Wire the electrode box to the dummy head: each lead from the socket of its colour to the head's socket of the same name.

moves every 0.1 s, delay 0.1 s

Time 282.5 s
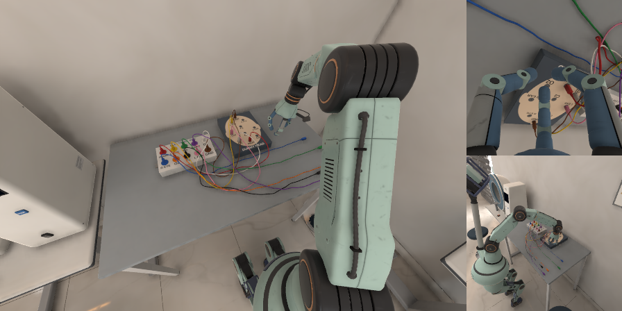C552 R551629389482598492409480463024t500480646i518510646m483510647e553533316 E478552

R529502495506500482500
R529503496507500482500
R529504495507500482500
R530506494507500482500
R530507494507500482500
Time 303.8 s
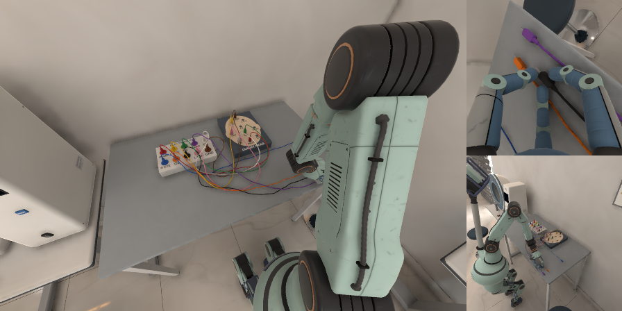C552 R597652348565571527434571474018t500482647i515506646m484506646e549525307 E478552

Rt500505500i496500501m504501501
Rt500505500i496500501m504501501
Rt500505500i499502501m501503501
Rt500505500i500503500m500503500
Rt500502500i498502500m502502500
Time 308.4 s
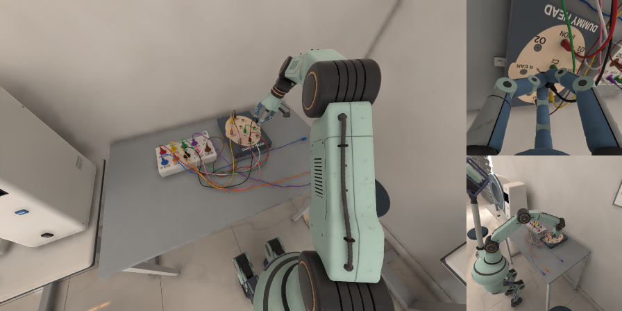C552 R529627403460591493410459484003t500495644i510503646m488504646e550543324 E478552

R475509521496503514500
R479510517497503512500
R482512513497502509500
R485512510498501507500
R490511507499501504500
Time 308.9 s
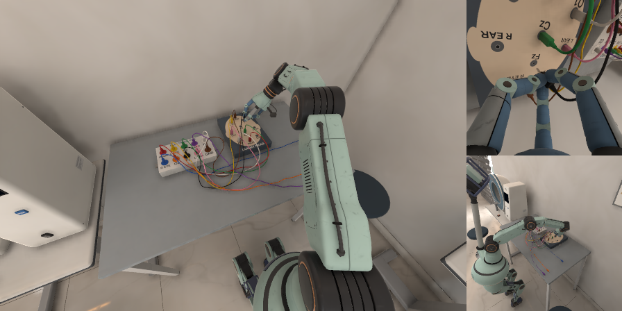C552 R515631413440579489421439491003t500495644i510503646m488504646e551562335 E478552

R494509503500501502500
R497505501t500509495m521493487
hold
hold
hold
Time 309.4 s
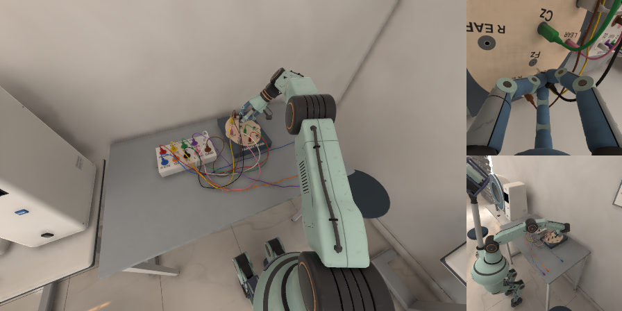C552 R512635415437577489424436492003t500495644i510503646m488504646e550567337 E478552

R500503499
R500506498
R500507499500500499500
R500506500
R500506500
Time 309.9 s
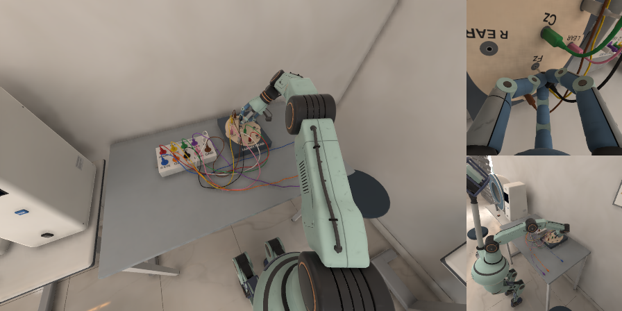C552 R512637414437577489423436492003t500495644i510503646m488504646e550566337 E478552

R500506500
R500505500
R500506500
R500507500
R500507500
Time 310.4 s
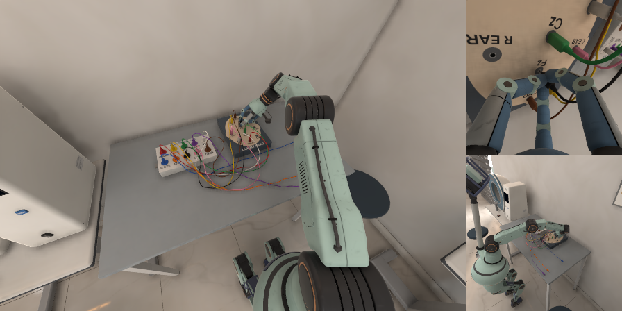C552 R512640414437577489423436492002t500496644i510504646m488505646e550568338 E478552

R500507500
R500508500t500507496
R499508500499500500500
hold
Rt500506497i478491487m521491488
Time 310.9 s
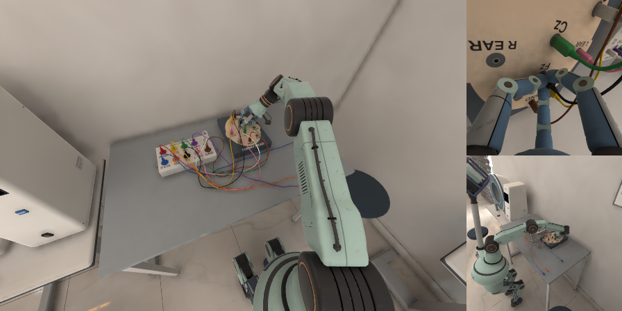C552 R512642414437577489424436493002t500497643i510505646m488505646e550569338 E478552

hold
Ri478491486
Rm521491487
R500505500
R500506500
R499506500
R499506500t500505497i478491486
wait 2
R499502500
R499498500
R499498500
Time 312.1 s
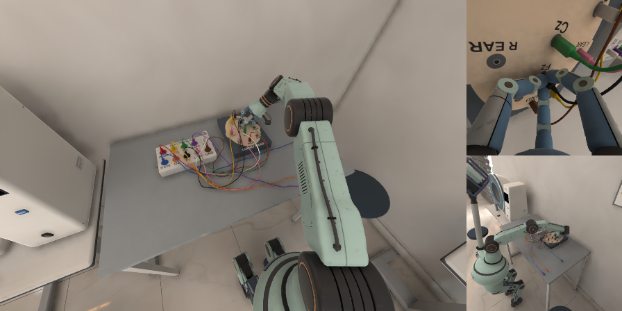C552 R512642415437577489424436493002t500497644i510505646m488505646e550569338 E478552

Ri477492485m522491486
hold
Rm522492487
Rt500505497i483494490m517494491
Rt500502499i494498497m506498497
R500500500t500499500i501501500m499501500
Rt500497500i502502500m497502500
Rt500495500i504503500m496503500
Rt500487501i507505500m493506500
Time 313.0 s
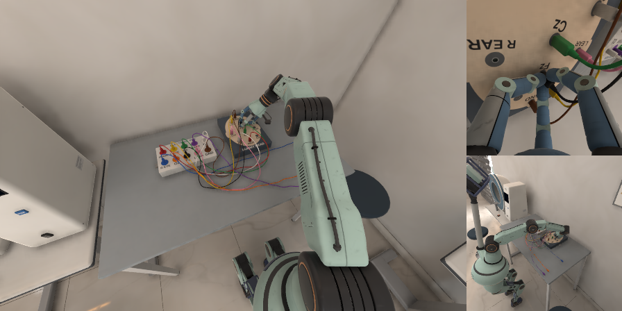C552 R512642414437577489423436493008t500493644i513505647m486506646e550569338 E478552

Rt500488502i505505500m496504500
Ri503503500m499502500
Rt500494502i500501500
R501499500t500494502
R501497500t500493503
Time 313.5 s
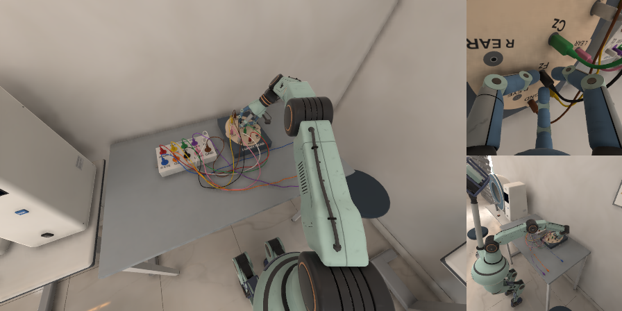C552 R511641414437577489423436493021t500484645i518510647m482510646e550569338 E478552

R502495500t500493502
R505493500t500494502
R510491500500500499500
R515489499501499497500t500502500
R519489498502498494500
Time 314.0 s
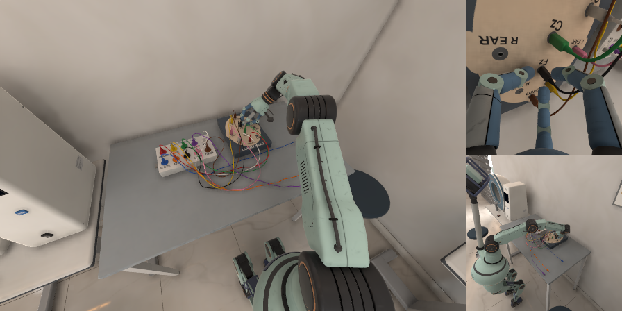C552 R515638414438578489423437493026t500476648i517509647m482510646e551567337 E478552

R521491496503498490500t500503499
R524492495505497486500
R526493493506496483500
R526494492505496482500
R527496491505496482500
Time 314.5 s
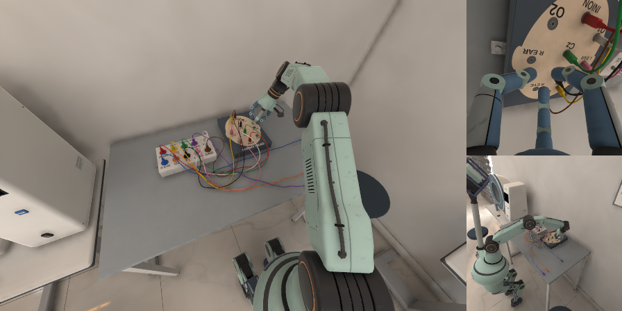C552 R526634412455589493412454485024t500480647i517509647m482510646e552557333 E478552

R527497491506496482500
R526497491506496482500
R526499491505496482500
R527500491505496482500
R526501491506496482500
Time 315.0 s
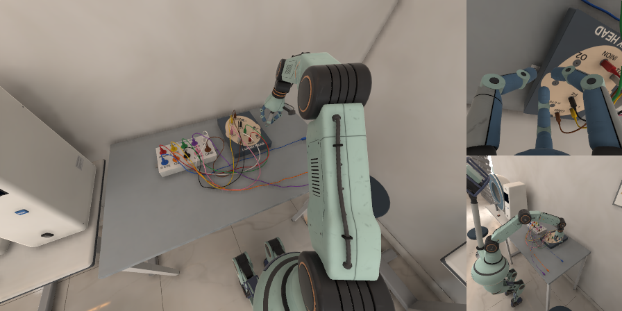C552 R542633408486599501404487475024t500480647i517509647m482510646e549544325 E478552

R526501490506496482500
R526502490505496482500
R526503490505496482500
R526505490506496482500
R526505490506496482500
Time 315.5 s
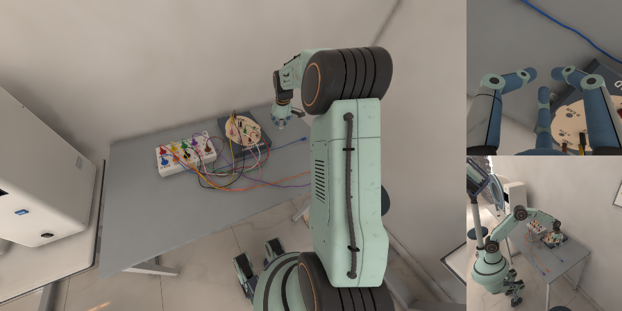C552 R560634402522597513409525467024t500480647i517509647m482510646e546535317 E478552

R526506490505497483500
R526508490505497483500
R524509490505496483500
R522509491505496484500
R518508493505497487500
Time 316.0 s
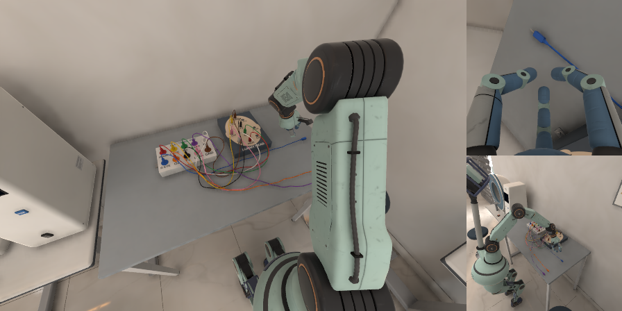C552 R574638398549584525424555465024t500480647i517509647m482510646e545531314 E478552

R515509495504498489500
R513509496503498490500
R510509497502498492500
R508510498501499495500
R506510499
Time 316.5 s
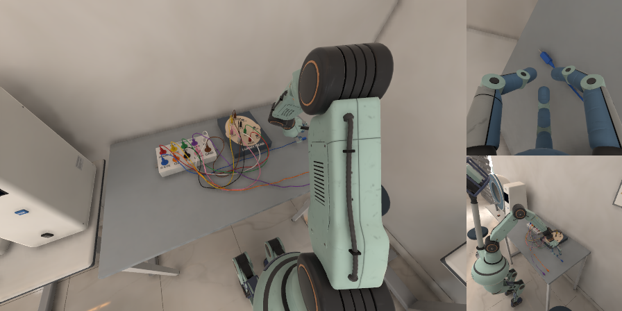C552 R582642396561572533437569466024t500480647i517509647m482510646e544533316 E478552

R503506500
R501502500
hold
hold
R504502502500501500500
R509504504500502500500
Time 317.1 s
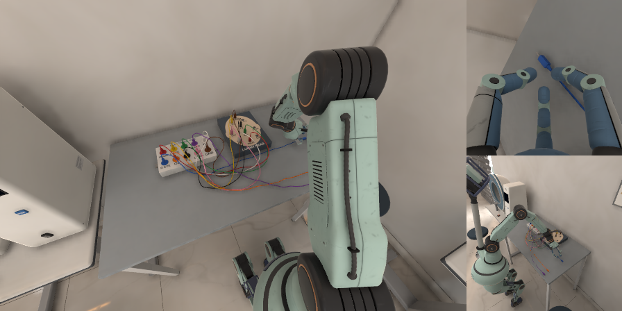C552 R583644396562571533437570466024t500480647i517509647m482510646e544535317 E478552

R514506506500504500500
R516506508501505500500
R515508508500505499500
R513510506500504499500
R508511503500503500500
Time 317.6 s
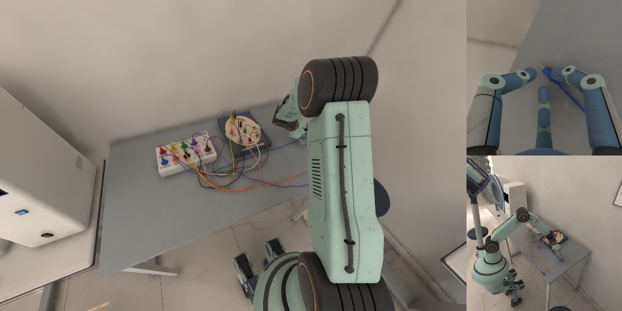C552 R591648399565571528435571471024t500480647i517509647m482510646e547539322 E478552

R503511501
R501509501
R500506500
R500504500i500501500
Rm500502501
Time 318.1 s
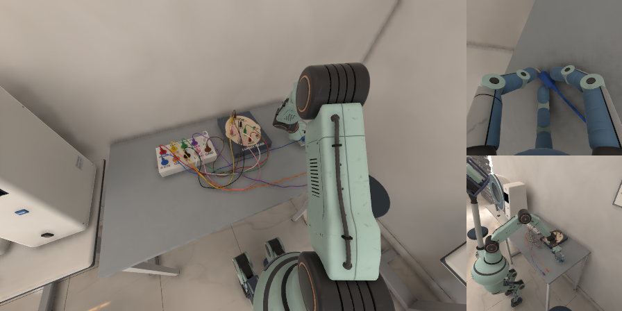C552 R592652400565571527435571473023t500480647i517508646m483508646e548543325 E478552

Ri500503501
Ri500504501m500504501
Rt500505500i496501501m504501501
Ri496500501m504500501
Rt500505500i495500501
Rt500505500i495499500m505499500
Rt500505500i495499500m505499500
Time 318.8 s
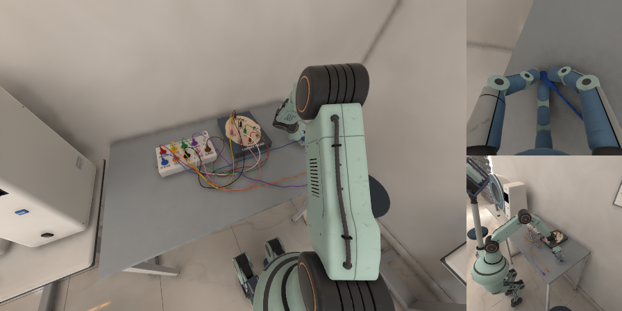C552 R592653400565571527435571473013t500485647i513506647m486506646e548544325 E478552

Rt500505500i499502500m501502500
Rt500505500i499502500m500502500
Rt500505500
Rt500501499i497501499m502501499
Rt500505496i490496495m510496495
Rt500510493i483492490m517492490
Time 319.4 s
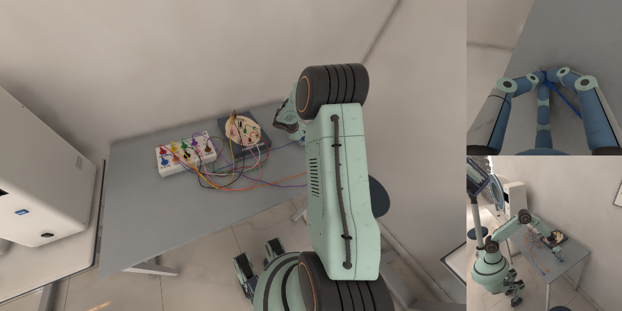C552 R592653400565571527435571473008t500491647i512505647m487506646e548544325 E478552

Rt500514492i480490488m520490488
Rt500512493
R500497499t500511494i481492488m519492489
R500492499m519493489
R499488500i480493488
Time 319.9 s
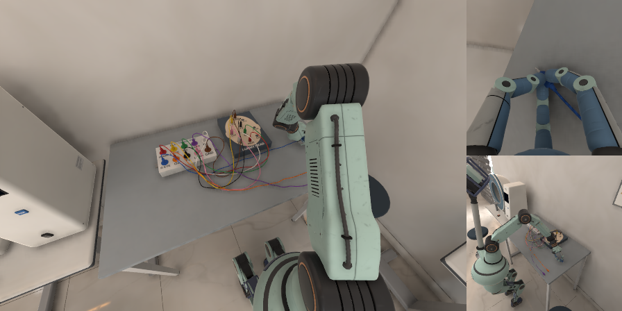C552 R592652400565571527435571473003t500494644i511503646m489504645e548543325 E478552

R499485500m520493488
R498484500
R497485499
R497488499
R498491499
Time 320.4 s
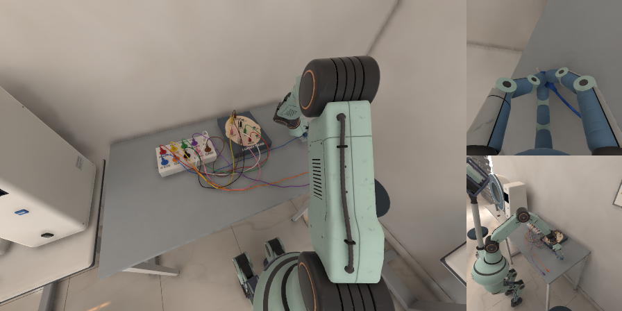C552 R591645399565571527434570473003t500495644i511504646m489504646e547539321 E478552

R499495500
hold
Rt500508496i479493488m521493488
hold
R500499500
R498494500500500501500
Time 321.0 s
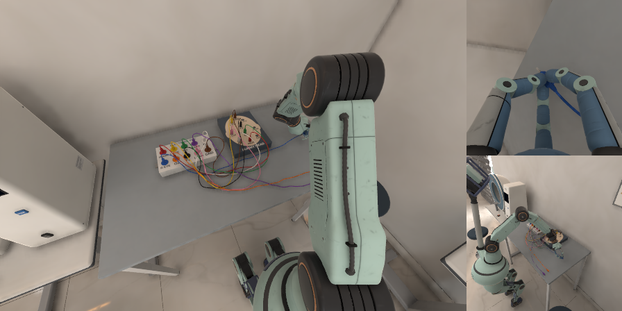C552 R591643399565571526434570473003t500495644i511504646m489504646e547538320 E478552

R495489502500501503500
R492487504500502506500i478493486
R489487505499503509500
R484486507498503512500
R479486510498504514500
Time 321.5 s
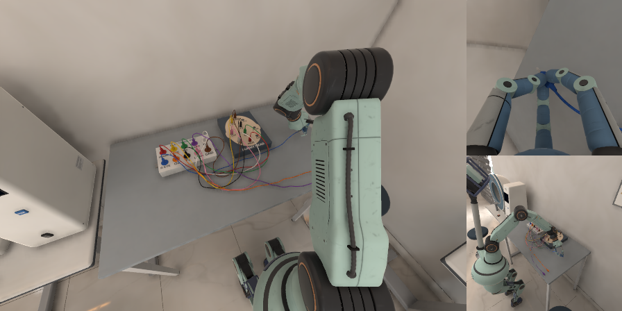C552 R588638400561575525429566474003t500495644i511504646m489504646e547535318 E478552

R475487511498505516500i479493487m522494487
R473489512498505517500
R473491512498505518500t500507496i478494487
R473492512497505518500m521494488
R472493512498505517500
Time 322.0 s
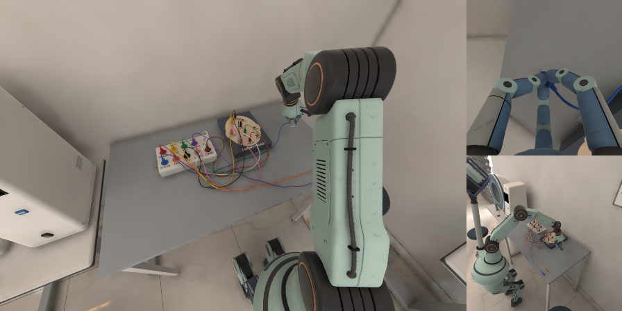C552 R575632405539590517412542478003t500495644i511504646m489505646e548535318 E478552

R471494513498505517500
R472495512498505518500
R472495512498505518500m522494487
R472496512498505518500
R472498512498505518500t500506497
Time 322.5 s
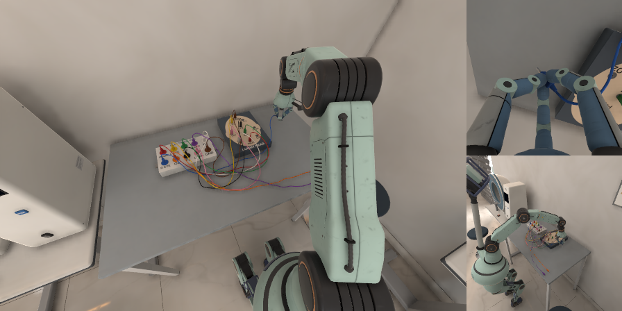C552 R556628412506599510401508487003t500495644i511505646m489505646e549541323 E478552

R473499512498505517500
R472499512498505517500
R472500512498505518500
R472501512498505518500
R472503511498505518500
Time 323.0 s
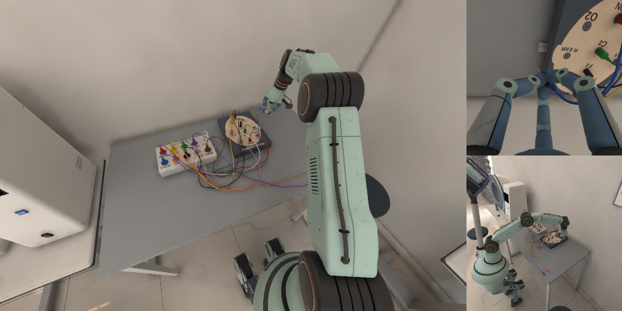C552 R540627419475597506403475497003t500495645i511504646m489505646e552550329 E478552

R472504511498505517500
R474505511498505516500t500505497
R476507510498504516500i477494486
R479508508498504514500
R482508507499503512500
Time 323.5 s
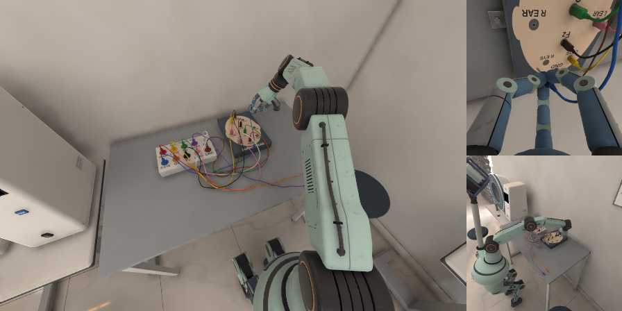C552 R524629424448585506415447507003t500495645i511504646m489505646e553562335 E478552

R484509506499503509500
R486511505499502507500i477495486
R490511503500501504500t500505498m523495487
R495509501500501502500
R498505500
